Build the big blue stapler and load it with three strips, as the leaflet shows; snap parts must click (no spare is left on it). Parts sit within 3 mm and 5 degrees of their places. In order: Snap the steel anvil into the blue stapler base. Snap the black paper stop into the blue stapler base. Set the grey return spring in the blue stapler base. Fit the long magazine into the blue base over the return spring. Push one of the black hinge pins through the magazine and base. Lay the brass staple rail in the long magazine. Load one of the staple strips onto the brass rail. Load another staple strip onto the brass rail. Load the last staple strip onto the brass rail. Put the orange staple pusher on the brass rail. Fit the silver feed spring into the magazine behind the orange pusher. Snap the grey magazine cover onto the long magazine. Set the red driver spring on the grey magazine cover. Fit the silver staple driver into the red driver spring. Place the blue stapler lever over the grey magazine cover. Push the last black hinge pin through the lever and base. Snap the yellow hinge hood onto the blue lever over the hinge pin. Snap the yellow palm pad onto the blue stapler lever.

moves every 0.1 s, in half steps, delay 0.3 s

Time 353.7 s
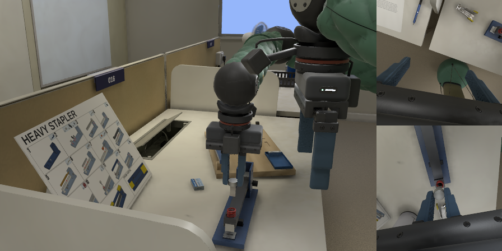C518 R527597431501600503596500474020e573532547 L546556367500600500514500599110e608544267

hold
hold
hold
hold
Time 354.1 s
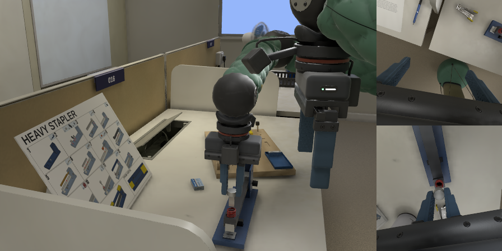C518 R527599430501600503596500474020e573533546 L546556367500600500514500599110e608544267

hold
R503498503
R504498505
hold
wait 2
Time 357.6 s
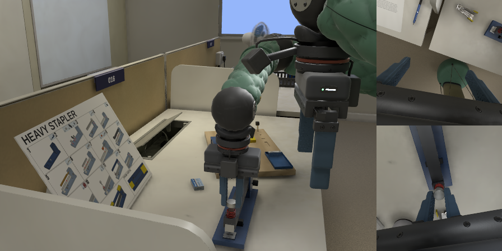C518 R527606430501600505596500473020e572535545 L546556367500600500514500599110e608544267

R504496511
hold
R503496503
R502496499
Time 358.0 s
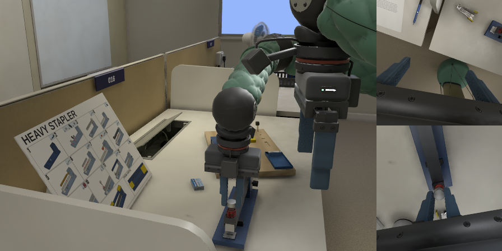C518 R527606431501600504596500473020e572535546 L546556367500600500514500599110e608544267

R501496497
hold
hold
hold
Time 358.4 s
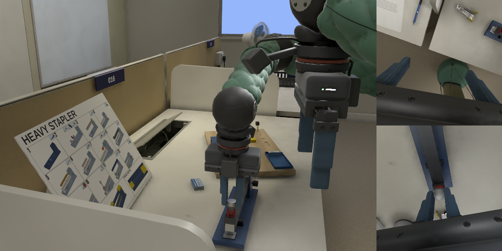C518 R527606431501600505596500473020e572535546 L546556367500600500514500599110e608544267

R502500499
R502504499
R502508499498500501500
R500508500
R501506502
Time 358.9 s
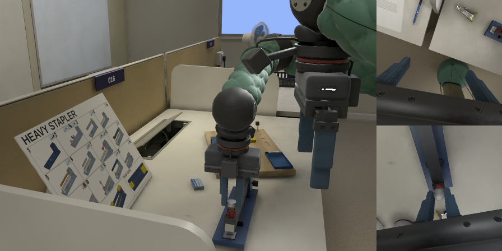C518 R527607431501600505596500473020e572535545 L546556367500600500514500599110e608544267

hold
hold
hold
hold
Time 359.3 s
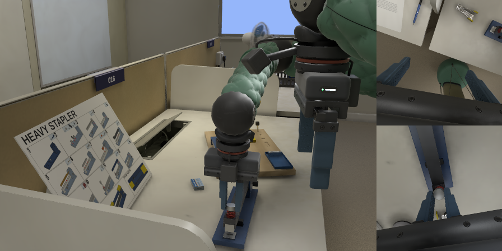C518 R527609431501600504596500473020e572537546 L546556367500600500514500599110e608544267

hold
R503498501500500500514
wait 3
R503496501
hold
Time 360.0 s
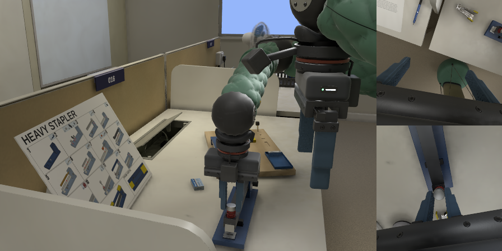C518 R527609431501600504596500473034e572537545 L546556367500600500514500599110e608544267

hold
R501494504500500500508
R502480512
R502464525500498500500
R501454550498496501500
R501456575498496501500
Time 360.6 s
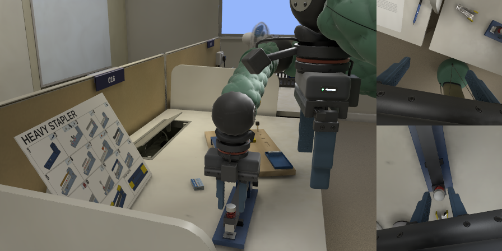C518 R527608431501600504596500473042e572536546 L546556367500600500514500599110e608544267

R500464592500496500500
R500472599499494498500e535498571
R502478602499492498500e538500572
R502482602500492500500e540506571
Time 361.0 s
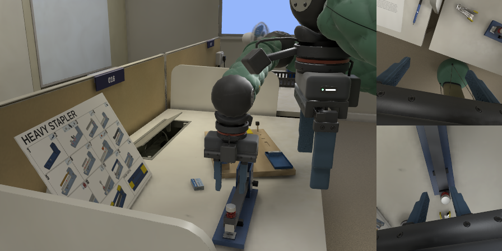C518 R527600443501600504597500476042e578533559 L546556367500600500514500599110e608544267

R500486603500492500500e542510571
R500488605499492498500
R500490605499492498500
R500494605497492499500
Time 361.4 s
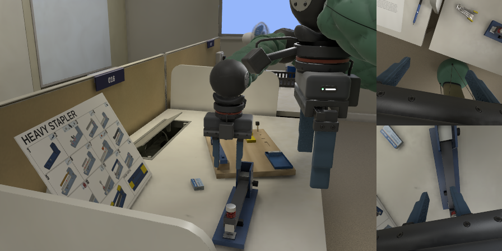C518 R526596465501600503598500481042e588533576 L546556367500600500514500599110e609544267

R502496602497492499500
R500496605500492500500e548514556
R502498602500492500500e545512548
R501500607500490500500e548518550
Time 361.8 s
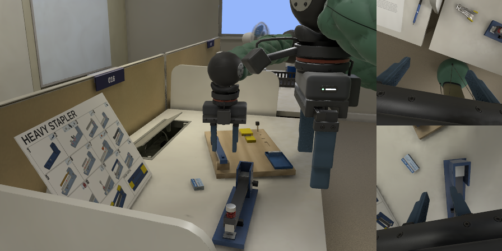C518 R526595488502600502599499487042e600536592 L546556367500600500514500599110e609544267

R501504607499490498500e547522548
R501506607499492498500e546524544
R501508607500492500500e547522542
R500510603500492500500e543522536
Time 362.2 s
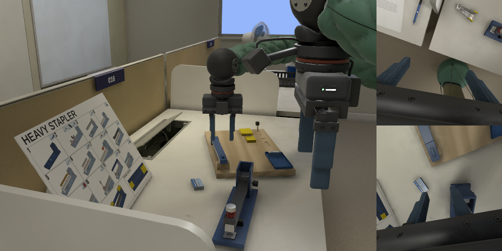C518 R526595510502600501600498494042e612539604 L546556367500600500514500599110e609544267

R500510605500492500500e545520536
R501514601498492501500e539522529
R500520603500494500500e538522528
R500526599500494500500e533524523
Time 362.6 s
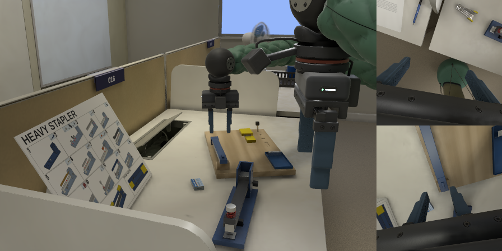C518 R526597532503600501600497500042e624543613 L546556367500600500514500599110e609544267

R501532588e527522519
R502536571500496500500
R501536548
R500532527500498500500
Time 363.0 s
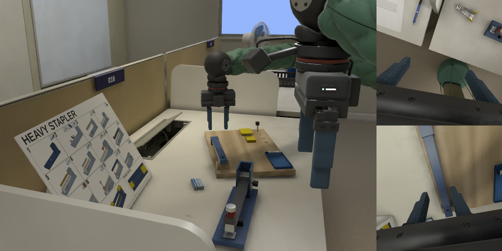C518 R526602554503600500600497505042e634547620 L546556367500600500514500599110e609545267

R501518510
hold
hold
hold
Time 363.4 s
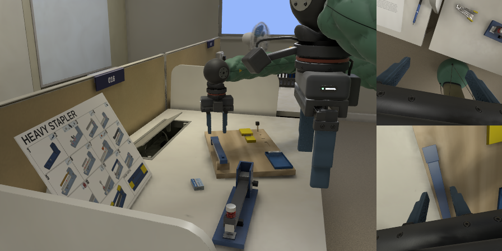C518 R526609562503600500600497507042e637550621 L546556367500600500514500599110e609545267

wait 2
R501496497
hold
R501498497
hold
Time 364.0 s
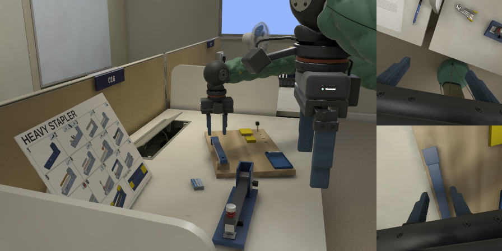C518 R526610563503600500600497507042e637551622 L546556367500600500514500599110e609545267

hold
R503514501
R503530503
R503538503
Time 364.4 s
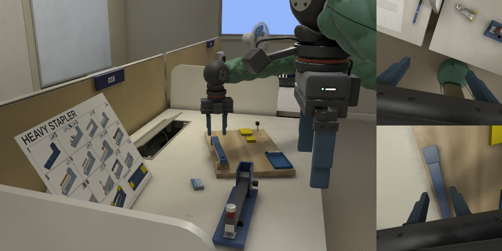C518 R526611562503600500600497507042e636551621 L546556367500600500514500599110e609545267

R503532501
R502524499
R502518499
R502510499
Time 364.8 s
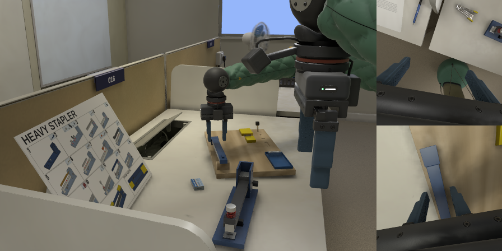C518 R526618563503600500600497507042e636553622 L546556367500600500514500599110e609545267

R502506499
hold
hold
R502496499498500501460
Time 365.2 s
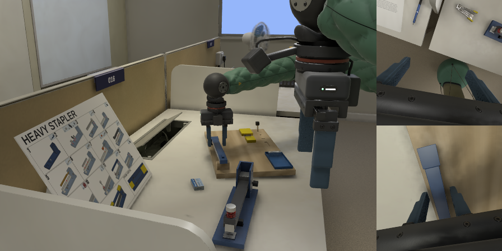C518 R526621563503600500600497507042e636555622 L546556367500600500514500599110e609545267

R502496499498500501460
R503498501500500500460
R503498501500500500464
hold
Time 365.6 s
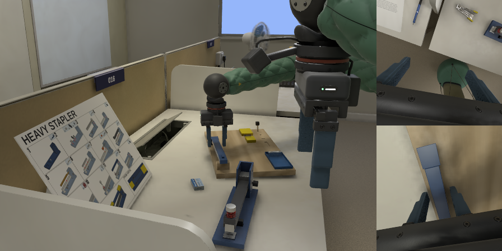C518 R526621563503600499600497507036e636555622 L546556367500600500514500599110e609545267

R502498499
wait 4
R503478495
R504458486500502500500e487482492
R506442460500504500500
